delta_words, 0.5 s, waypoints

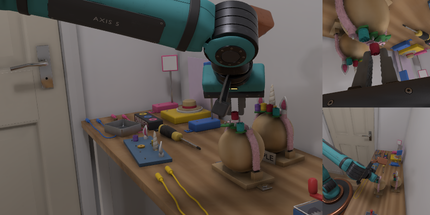R 140 196 795, 14 71 69, -98 -1 20, 14. Base. Camera 352, -1 23 97, 100 6 0

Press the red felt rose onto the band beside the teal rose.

R down 11 away 1 close 14 B500500500
